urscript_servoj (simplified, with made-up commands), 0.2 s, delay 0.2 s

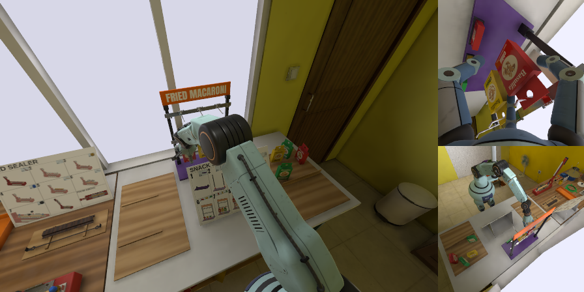R joints -12 52 71 -24 26 31, 734 110 944, 50 -7 -86, 87 3 50, 98, tips 0 -57 147, 50 28 147, -49 28 147. Torso joints 318. Base. Camera 47 180 1578, 70 -26 -66, -35 -94 0
servoj([-0.2028, 0.9089, 1.2424, -0.4263, 0.4470, 0.5325])
rq_move(79)
set_thumb([0.000, -0.057, 0.147])
set_index([0.050, 0.028, 0.147])
set_middle([-0.049, 0.028, 0.147])
set_torso([0.318])
set_base([0.000, 0.000, 0.0000])

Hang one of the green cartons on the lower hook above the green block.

servoj([-0.2089, 0.8118, 1.3419, -0.4336, 0.4514, 0.5428])
rq_move(78)
set_thumb([0.000, -0.058, 0.147])
set_base([0.000, 0.000, -0.0001])
